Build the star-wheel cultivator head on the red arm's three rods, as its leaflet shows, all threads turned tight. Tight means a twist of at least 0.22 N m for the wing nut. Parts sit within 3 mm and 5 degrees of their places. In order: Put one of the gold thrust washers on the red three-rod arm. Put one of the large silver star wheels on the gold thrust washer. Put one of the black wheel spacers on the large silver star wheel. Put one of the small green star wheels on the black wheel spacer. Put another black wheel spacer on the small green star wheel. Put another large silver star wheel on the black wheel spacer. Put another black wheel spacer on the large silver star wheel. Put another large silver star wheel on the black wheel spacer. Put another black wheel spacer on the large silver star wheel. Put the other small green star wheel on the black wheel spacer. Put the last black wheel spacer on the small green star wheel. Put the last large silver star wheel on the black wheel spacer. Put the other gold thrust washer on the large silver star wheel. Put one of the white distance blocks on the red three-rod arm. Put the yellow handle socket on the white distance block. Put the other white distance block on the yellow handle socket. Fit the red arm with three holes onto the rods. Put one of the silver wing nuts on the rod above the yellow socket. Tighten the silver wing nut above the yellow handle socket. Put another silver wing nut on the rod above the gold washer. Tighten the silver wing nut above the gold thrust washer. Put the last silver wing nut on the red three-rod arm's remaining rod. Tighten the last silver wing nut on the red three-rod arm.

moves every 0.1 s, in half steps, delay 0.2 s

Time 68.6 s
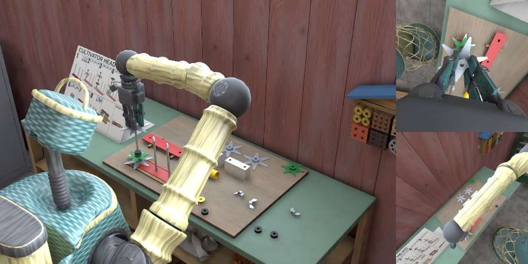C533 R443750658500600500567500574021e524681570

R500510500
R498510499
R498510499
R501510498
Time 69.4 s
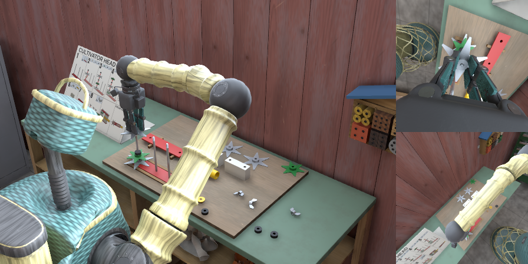C533 R443755658500600500567500574021e524681570

R499504502
R501502503
hold
R499502502
hold
R498498499
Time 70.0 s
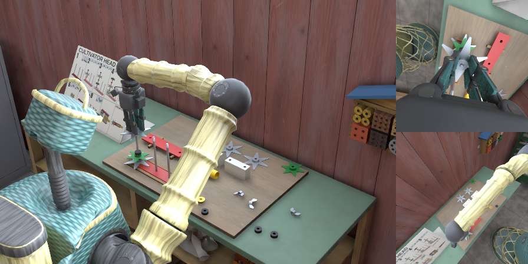C533 R443755658500600500567500574021e524682571

hold
R499500497
hold
R501500498
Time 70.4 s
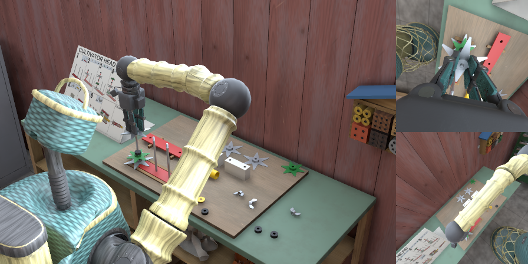C533 R443755658500600500567500574021e524681571

R502498501e505506503
hold
R502500501
R500502500
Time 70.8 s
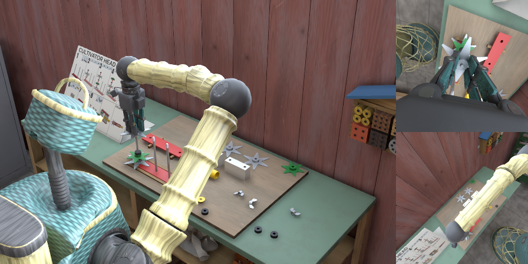C533 R443755658500600500567500574021e525682571

hold
hold
hold
R500520500500500500510
